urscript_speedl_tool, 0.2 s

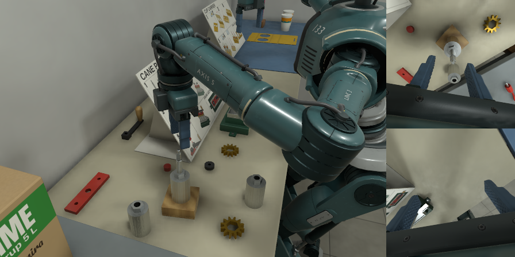R 223 317 1243, -1 100 0, 77 1 64, 110. L -36 361 529, 1 100 1, 36 1 -93, 52. Base. Camera 570, -1 55 84, 100 2 0

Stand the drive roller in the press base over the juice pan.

speedl(in_tool([0.000, 0.000, 0.000, 0.00, 0.00, 0.00]), a=5) # right
rq_move(0) # right
speedl(in_tool([-0.027, 0.025, 0.037, -0.02, -0.01, 0.06]), a=5) # left
rq_move(135) # left
set_base([0.000, 0.000, 0.00])
